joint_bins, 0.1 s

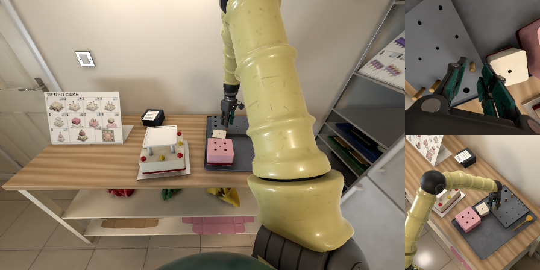R joints 139 16 -35 97 17 -42 -54, 652 -645 98, 1 0 -100, -8 100 0, 31. Torso joints 556. Base. Head -37 38. Camera 118 -52 617, 62 -48 -62, -61 -80 0

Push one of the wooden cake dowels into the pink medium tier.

126 129 129 128 128 131 128 71 128 128 128 128 128 128
